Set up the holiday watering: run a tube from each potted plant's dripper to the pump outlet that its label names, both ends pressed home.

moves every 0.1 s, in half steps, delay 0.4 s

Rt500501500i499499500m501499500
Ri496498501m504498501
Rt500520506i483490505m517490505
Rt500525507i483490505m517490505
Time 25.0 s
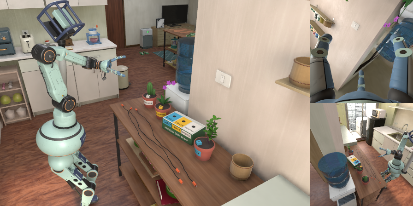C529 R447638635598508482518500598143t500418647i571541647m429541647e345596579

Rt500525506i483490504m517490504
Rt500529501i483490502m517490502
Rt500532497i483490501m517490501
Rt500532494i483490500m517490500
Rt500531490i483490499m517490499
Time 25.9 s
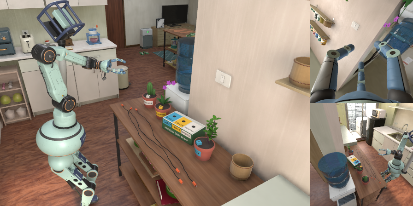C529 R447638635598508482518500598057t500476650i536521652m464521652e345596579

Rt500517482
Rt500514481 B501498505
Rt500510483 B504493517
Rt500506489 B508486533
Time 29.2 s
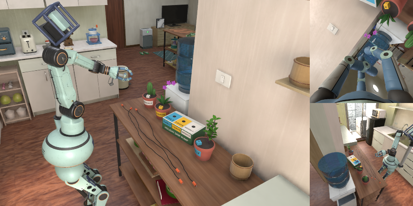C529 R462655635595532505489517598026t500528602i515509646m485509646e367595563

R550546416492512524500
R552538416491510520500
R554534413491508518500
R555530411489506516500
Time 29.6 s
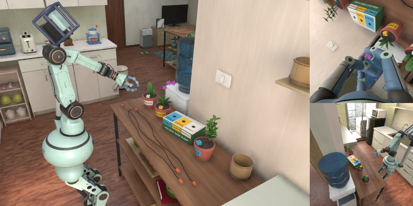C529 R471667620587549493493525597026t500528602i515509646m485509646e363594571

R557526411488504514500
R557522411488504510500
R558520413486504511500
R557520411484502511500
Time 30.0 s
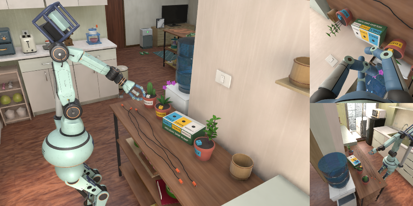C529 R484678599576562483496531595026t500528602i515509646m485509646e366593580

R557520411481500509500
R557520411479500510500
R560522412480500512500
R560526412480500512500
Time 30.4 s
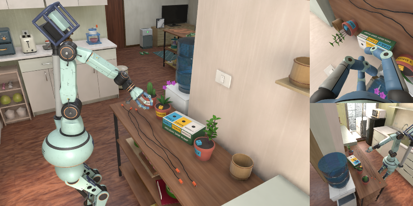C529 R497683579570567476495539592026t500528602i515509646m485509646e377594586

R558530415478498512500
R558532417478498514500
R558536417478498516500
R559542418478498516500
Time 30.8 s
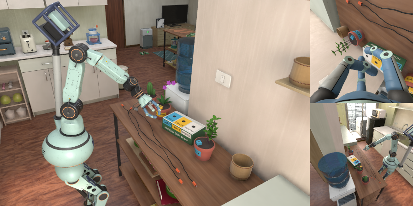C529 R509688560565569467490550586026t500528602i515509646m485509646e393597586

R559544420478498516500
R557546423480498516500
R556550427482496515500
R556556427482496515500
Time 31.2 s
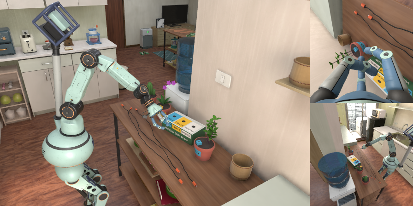C529 R521695540557570457482561577026t500528602i515509646m485509646e411603582

R556560429482498515500
R555562431484498515500
R553566432486498513500
R549568434490500510500
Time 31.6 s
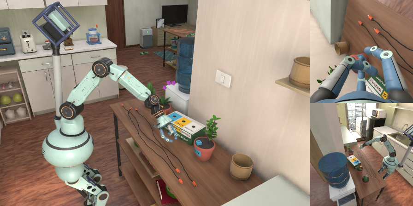C529 R533706523550570449473568568026t500528602i515509646m485509646e428614575

R547572435492500510500
R542566442493500507500
R538560449
R528548463
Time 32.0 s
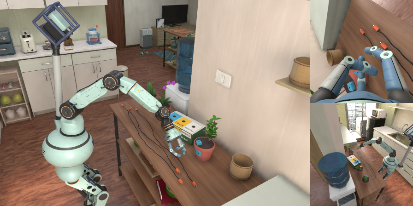C529 R544720507543570443464571560026t500528602i515509646m485509646e443631567

R518534476
R510518488
hold
R502502502
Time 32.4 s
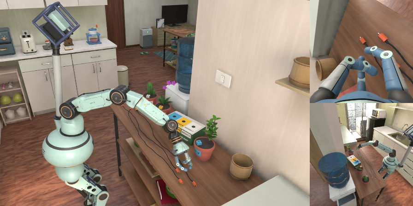C529 R552734494539570440461571558026t500528602i515509646m485509646e453651559

hold
hold
hold
R506516491
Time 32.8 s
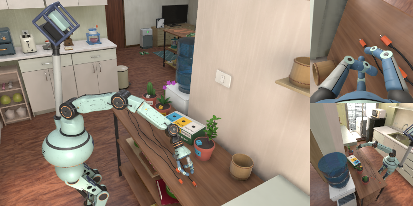C529 R554737491540570440461572558026t500528602i515509646m485509646e455657556

R513532479
R516540475
R514536477
R509530484
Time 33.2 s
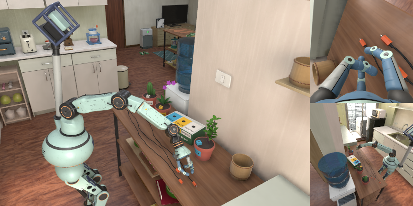C529 R555738491540570440461572558026t500528602i515509646m485509646e455657556

R505520493
R502510498
Ri500501501m499501501
Ri501503502m499503502
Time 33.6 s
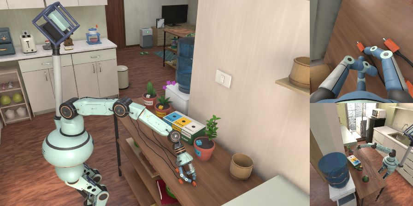C529 R557745487540570440461572558026t500528602i515509646m485509646e457668553

R500506498i501504502m498504502
Ri502506502m497505503
Ri502507502m497506503
Ri503508502m496507503
hold
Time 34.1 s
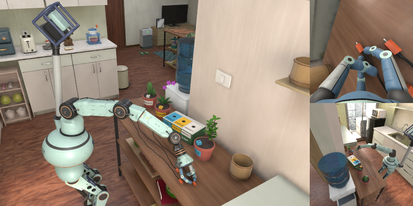C529 R558747486540569440461572558025t500528602i514507646m486507646e458671553

Ri491495499m509495499
Ri485491491m515491491
Rm514492491
Ri492497494m509497494
Ri493501497m509501496
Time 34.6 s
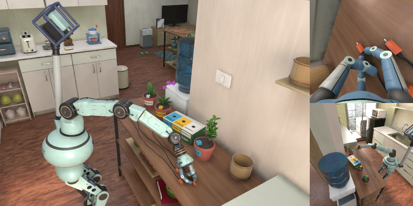C529 R558747486540569440462572558025t500528602i514509647m486508647e457671552

hold
Rt500500499m508501497
hold
hold
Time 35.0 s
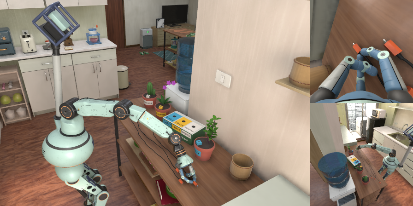C529 R558748486540570440461572558016t500528602i509502643m491501644e458672552

hold
R499488504505502495500
R500476510510506490500
R498462521516508487500
R495456531522510484500
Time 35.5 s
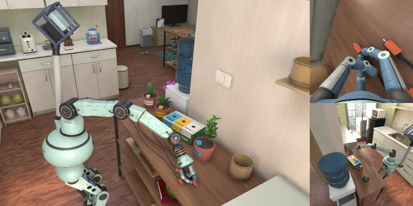C529 R558748486540570440461572558016t500528601i509503644m491503644e458672552

R495450541527512481500
R493448550529512479500
R490448557529512479500
R488450559531512480500
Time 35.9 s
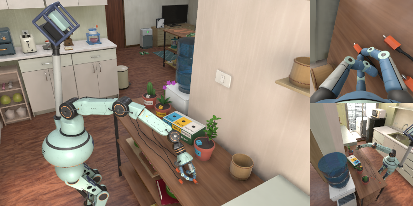C529 R558743488542571444468570564016t500528601i509503644m491503644e456665553

R487452561531510482500
R485454564532510484500
R484456570534510484500
R485456574534508484500
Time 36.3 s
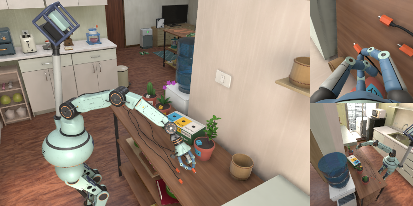C529 R556732499549574454485559579016t500528602i509503644m491503644e452649557

R483458576534508486500
R481462576534508488500
R482462580537508489500
R482466580537506491500
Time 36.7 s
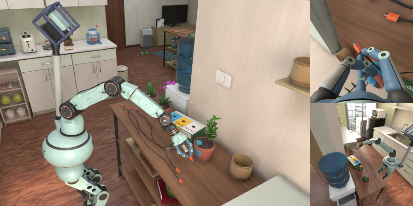C529 R554723511555576466497543590016t500528601i509503644m491503644e445636561

R484468584537506491500
R485470586537506493500
R485474588540506495500
R487478588538506499500
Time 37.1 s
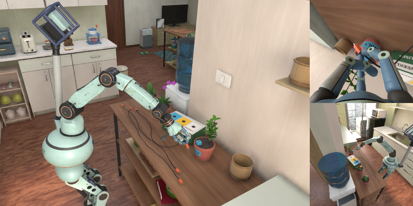C529 R550713531562576483508515599016t500528602i509503644m491503644e438625566

R491482587537506502500
R495486586539508503500
R497492584538508506500
R502496579536508508500
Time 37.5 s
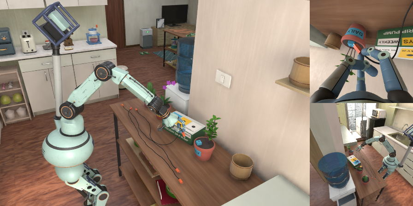C529 R546707550566575501514486598016t500528601i509503644m491503644e432618571

R507500576536510510500
R510504569535510512500
R514510567533510512500
R519512562533512512500
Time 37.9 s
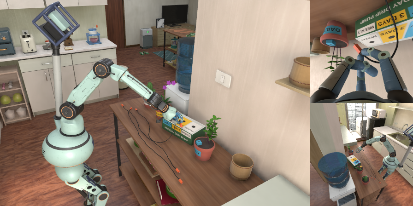C529 R545704569565574518520461590016t500528601i509503644m491503644e429615575

R524516557533514514500
R528520554531514517500
R528524546529514515500
R527524538524514512500
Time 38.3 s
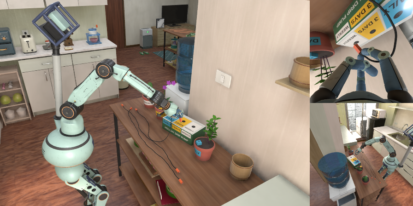C529 R547704585561573532531441575016t500528602i509503644m491503644e433618578

R523520526518510509500
R515516516514506508500
R509510506
hold
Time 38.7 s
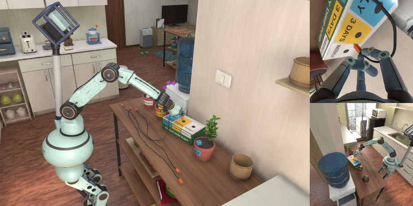C529 R552709597557571542546431556016t500528601i509503644m491503644e439625580

hold
hold
hold
R499508504
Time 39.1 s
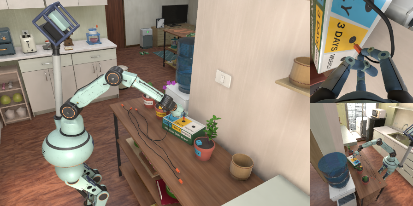C529 R556712601555570546553428546016t500528602i509503644m491503644e444630580

R497514509
R497512507
R498508502
R500508500
R500508500
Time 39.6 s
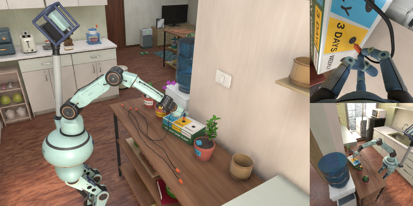C529 R556713602555570546553428546016t500528601i509503644m491503644e444630580

R500508500
R500510500
R500512498
R500514498
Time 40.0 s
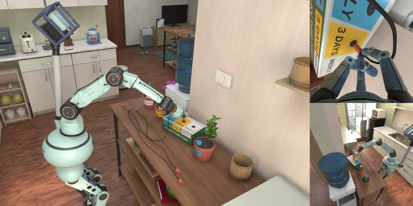C529 R555715602555570546552428546016t500528602i509503644m491503644e444630581

R500516498
R500518498t500500499
R498518498
R498520498t500500501i493494496m508495496
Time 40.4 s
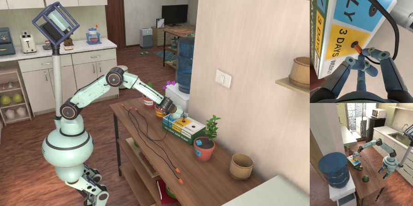C529 R555716602555569546552428546017t500528601i509505644m491505644e445631581

R500520500
hold
hold
hold
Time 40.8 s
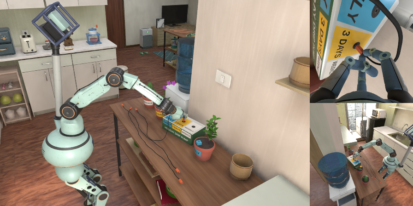C529 R555718602556569546552428545020t500528601i509509645m491508645e445631580

hold
R503522504
R501526504
hold
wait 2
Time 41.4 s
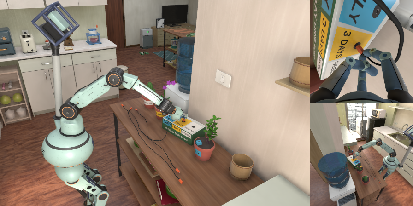C529 R555718601556569546552427545020t500528602i509509644m491508645e445631580

R505504503
R507492505
R505490505
R502492502t500500498i492498497m507498497
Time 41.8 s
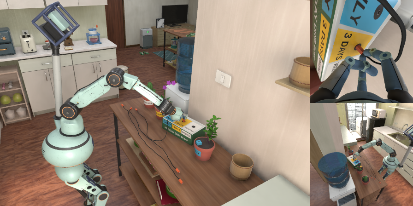C529 R555719602556569546552427545020t500528602i510509645m492509645e445632580

R500494500
Ri493501497m508500496
Rm510498495
Rm511497494
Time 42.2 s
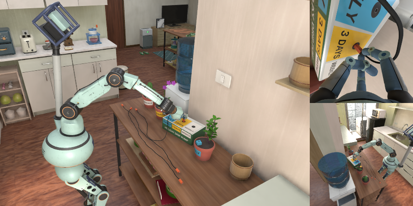C529 R555718602555570546552428546016t500528602i510504644m492503644e445632580

Rm511496493
hold
Rt500500502i507504500m494504500
Ri507504499m493505499
Ri507505499
Rt500500498i505504500m492505501
Ri500502502m496503502
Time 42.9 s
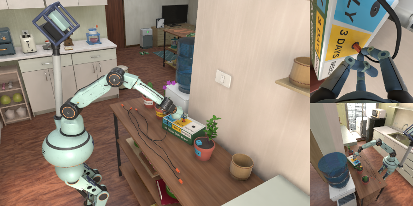C529 R556718602555570546553428546016t500528600i510502644m493502644e445632581

Ri498501503m499502503
hold
Rm502500502
Rt500500501m501500501
